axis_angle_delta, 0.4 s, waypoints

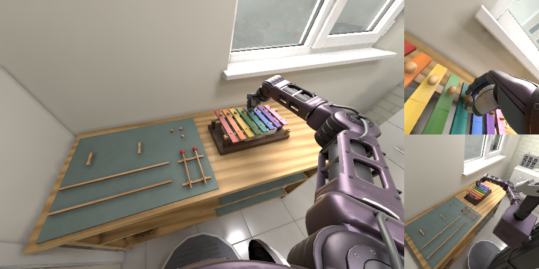R 628 -391 128, 0 0 -100, 98 -20 0, 11, tips 13 28 104, 20 51 105, 5 52 105, -8 34 55, -18 33 49. Base. Head -13 47. Camera 129 -21 552, 66 -15 -74, -22 -97 0

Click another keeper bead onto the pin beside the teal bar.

position: 0.0 0.0 0.1; rotation: -0.01 -1.00 0.08 0.1; gripper: 0.0; thumb: 0.1 0.9 -0.3; index: -0.1 -0.4 -0.2; middle: 0.0 -0.5 -0.1; ring: 0.0 0.0 -0.5; little: 0.1 0.0 -0.4
head: 0.1 0.0
